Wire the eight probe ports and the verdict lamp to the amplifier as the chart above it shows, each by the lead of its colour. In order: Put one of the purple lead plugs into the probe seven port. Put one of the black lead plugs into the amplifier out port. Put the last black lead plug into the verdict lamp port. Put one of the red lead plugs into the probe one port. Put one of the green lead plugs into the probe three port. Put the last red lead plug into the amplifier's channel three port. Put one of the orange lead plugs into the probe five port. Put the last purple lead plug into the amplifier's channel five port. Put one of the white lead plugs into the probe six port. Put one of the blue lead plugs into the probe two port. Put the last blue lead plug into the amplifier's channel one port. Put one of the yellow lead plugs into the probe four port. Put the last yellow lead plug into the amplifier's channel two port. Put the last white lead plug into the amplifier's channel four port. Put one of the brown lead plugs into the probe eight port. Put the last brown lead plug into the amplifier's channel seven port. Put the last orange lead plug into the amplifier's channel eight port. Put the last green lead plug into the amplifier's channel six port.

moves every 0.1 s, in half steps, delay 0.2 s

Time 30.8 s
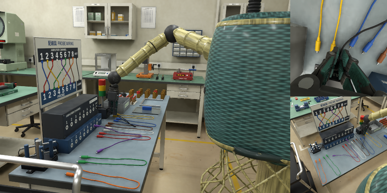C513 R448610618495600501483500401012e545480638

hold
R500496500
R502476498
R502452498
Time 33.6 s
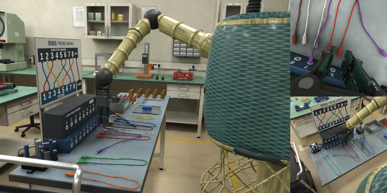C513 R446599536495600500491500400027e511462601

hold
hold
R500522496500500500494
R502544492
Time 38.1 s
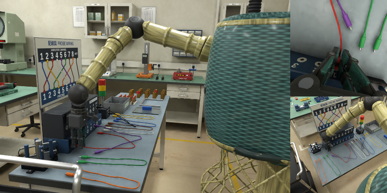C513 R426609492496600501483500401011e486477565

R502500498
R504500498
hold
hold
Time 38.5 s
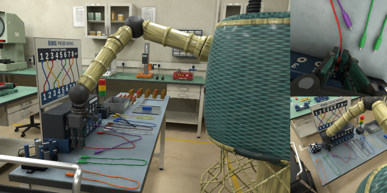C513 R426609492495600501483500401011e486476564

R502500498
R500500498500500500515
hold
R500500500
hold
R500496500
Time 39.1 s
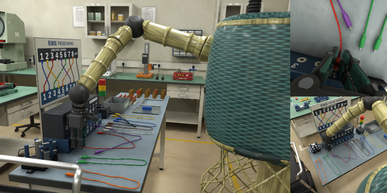C513 R426610492495600501483500401025e486476564

R504484498
R512470494
R527462481500494500500e510474504
R543464467500488500500
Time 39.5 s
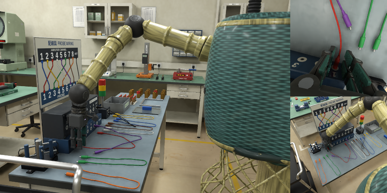C513 R427608492495600501483500401027e486475564

R551478456500484500500
R552494450500484500500
R541500457500486500500e497494480
R529500471500490498500
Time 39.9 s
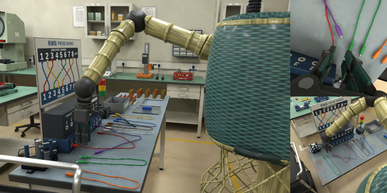C513 R435601486494600501491500400027e488468563

R514500488
R504500496
hold
hold
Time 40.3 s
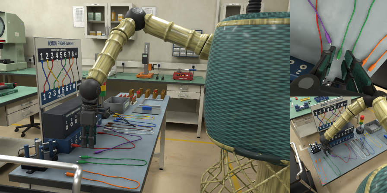C513 R441601479495600501498500400027e488467559

R500522496500500500494
R500542492
R500552492e484534486
R498548494
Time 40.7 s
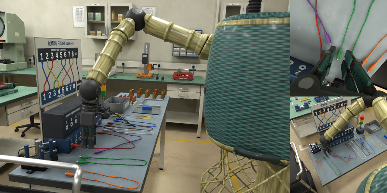C513 R441603479495600500498500400023e487468558

R500540498
R500528500
R502516500
hold
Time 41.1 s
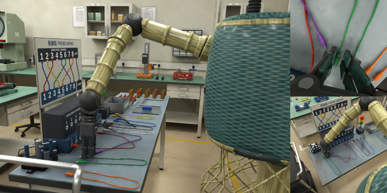C513 R441614477495600500498500400021e484475555

hold
R500502500498500500490
R500502500498500500490
R500502498500500502484
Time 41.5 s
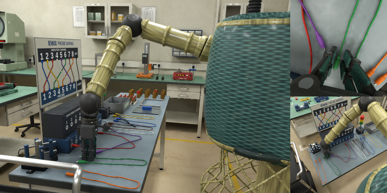C513 R441615477495600501498501400020e483476554

hold
R500498498
R500482500
R498460504e511478518
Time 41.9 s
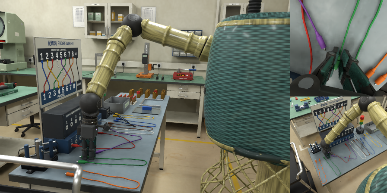C513 R441615478495600500498500400011e483475554

R497442516500502500500e517470533
R493440536500504498500
R486460564500508498500
R483484586500510498500e526490565
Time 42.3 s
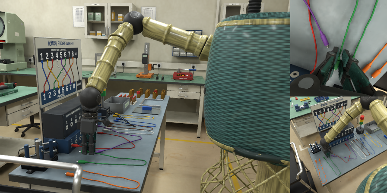C513 R441608479494600500498500400011e486471558

R481496595500512500500e526500571
R481500597500512500500e526502567
R481508589500512500500e522506557
R484516578502510500500e515514544
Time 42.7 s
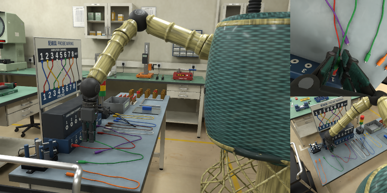C513 R438602496495600500490500400011e491467572

R488526548502506500500e503518522
R491530518
R496522504
R498512500
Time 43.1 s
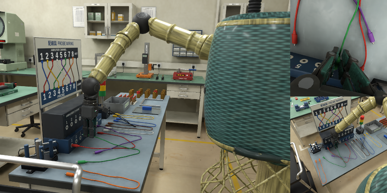C513 R434606513495600500483500401011e495470582

R500506500500500500500
hold
hold
hold
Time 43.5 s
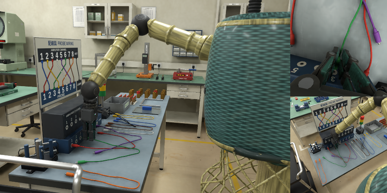C513 R433609513495600501483500401011e494472581

hold
hold
R496500500
R490500502
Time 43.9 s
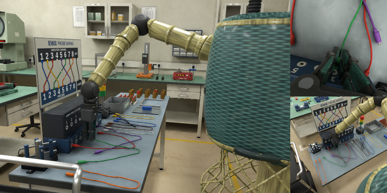C513 R433609513495600501483500401011e494472581

R486500502
R484500501
R484500501
R482500503
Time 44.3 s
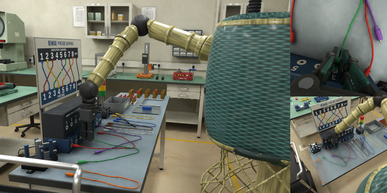C513 R432609514496600501483500401011e493473581

R482500503
hold
R494500500
R500500500
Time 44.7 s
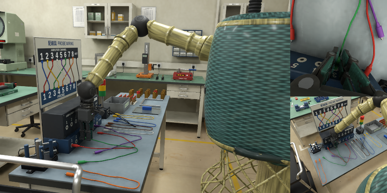C513 R430609514496600501483500401011e493474580

R502500498
R504500498
R504500498500498500500
hold
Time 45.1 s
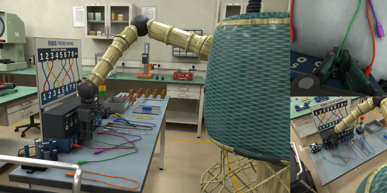C513 R430610514495600501483500401011e493473580

hold
R502500498
R500500500500500498515
Re500508506
R500500500500500500500
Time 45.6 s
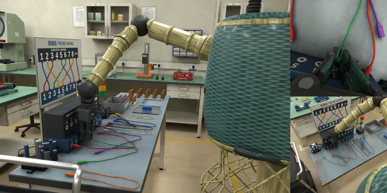C513 R430610514495600501484500401012e493473580

hold
R502494498
R506478500
R512464506
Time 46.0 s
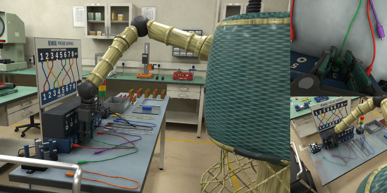C513 R430610514496600501484500401027e493474581

R523462533500498500500e531472539
R532470563500496500500e542478561
R535484583500496500500e548482570
R535496591500496500500e550488570
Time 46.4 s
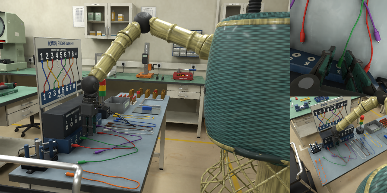C513 R434602519495600501485500401027e497469584

R533498589500494500500e550494568
R531500583e550496564
R524498565500498500500e539498547
R517500547502498500500e527498531
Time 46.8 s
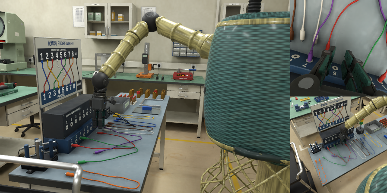C513 R442601539495600500488500401027e508466600

R509500522502498498500e514500514
Re504500504
R500498498500500500500
hold
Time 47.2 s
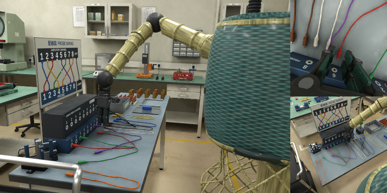C513 R445601547495600500490500401027e515466608

R500504498500500500494
R500522496
R500540492
R502550492
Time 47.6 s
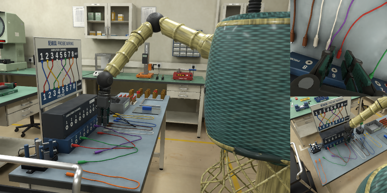C513 R445602547495600500490500401021e515466608

R502548494e478528489
R500540496e484528496
R500528500
R500514500
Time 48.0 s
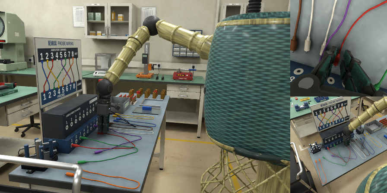C513 R445613546495600500490500401021e510471605

hold
hold
R502502498500500500479
hold
hold
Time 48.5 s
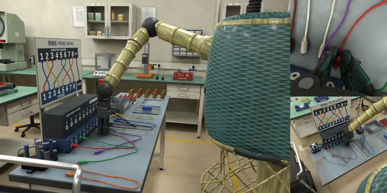C513 R445615546495600501490500401021e508473605

hold
hold
R500500500
R500498500
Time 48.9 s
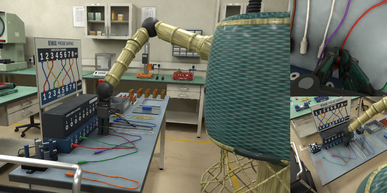C513 R445615546495600501490500401012e508473604

R500480500
R498456498
R496436488e518468505
R491428474500502500500e514466496
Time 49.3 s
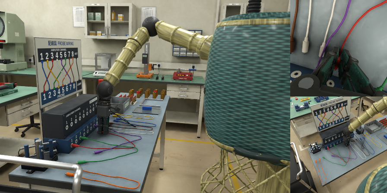C513 R445613546495600500490500401011e509472605

R482440447e493470474
R474452425500504498500e474476451
R471460413500506498500e466480441
R469460411500506500500e466486441
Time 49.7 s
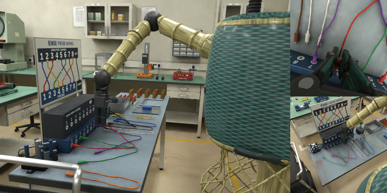C513 R442599537495600500488500401011e511465603

R469462415500506500500e468488441
R464466425e470492445
R464478451500502500500e479502465
R467490481
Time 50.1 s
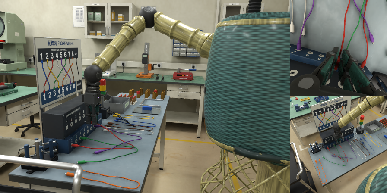C513 R435590519496600501484500401011e503461589

R478498497
R488500502
R494500500
hold
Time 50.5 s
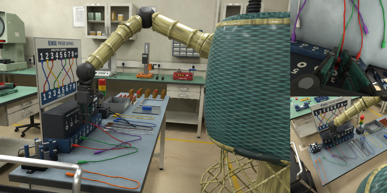C513 R429588514496600501483500401011e500462584

hold
hold
hold
R496500500
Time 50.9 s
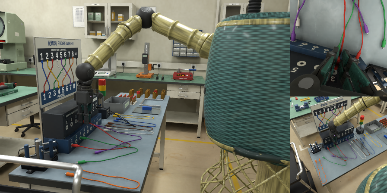C513 R428588514496600501483500401011e499462584

R492500500
R488502502
R484500501
R482500501500500502500
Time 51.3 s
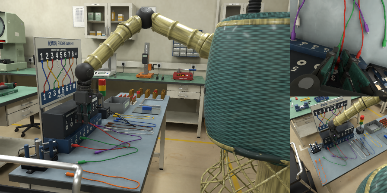C513 R427588514496600501483500401011e499463583

R482500503
R482500503
hold
R494500500
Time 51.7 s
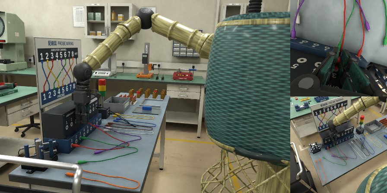C513 R425588515496600501483500401011e498464583

R498500500
R502500498
R504500498
hold
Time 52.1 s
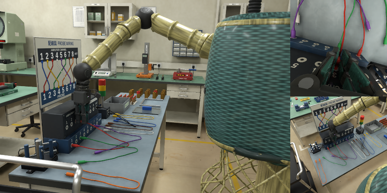C513 R425588515495600501483500401011e498463583

hold
hold
R500500500500500498515
hold
hold
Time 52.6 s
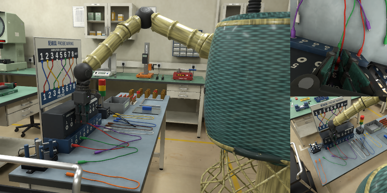C513 R425588515495600501483500401011e499463583

hold
R502496498
R510478492e508490508
R519460481
